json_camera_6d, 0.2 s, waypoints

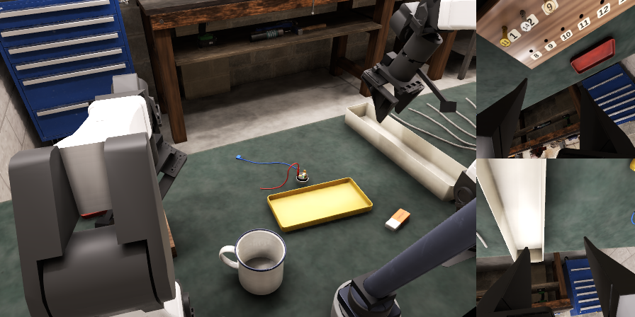R 369 -108 844, -24 58 78, -79 35 -51, 75. L -197 71 667, -13 39 91, -90 -44 5, 75. Camera 1365, -4 -79 -61
{"right": {"position": [0.369, -0.108, 0.844], "rotation": [0.565, 0.736, -0.373, -0.788, 0.347, -0.508], "gripper": 0.075}, "left": {"position": [-0.197, 0.071, 0.667], "rotation": [-0.420, 0.812, -0.406, -0.898, -0.437, 0.054], "gripper": 0.075}}

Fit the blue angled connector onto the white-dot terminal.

{"right": {"position": [0.369, -0.108, 0.844], "rotation": [0.565, 0.736, -0.373, -0.788, 0.347, -0.508], "gripper": 0.075}, "left": {"position": [-0.197, 0.071, 0.667], "rotation": [-0.420, 0.812, -0.406, -0.898, -0.437, 0.054], "gripper": 0.075}}
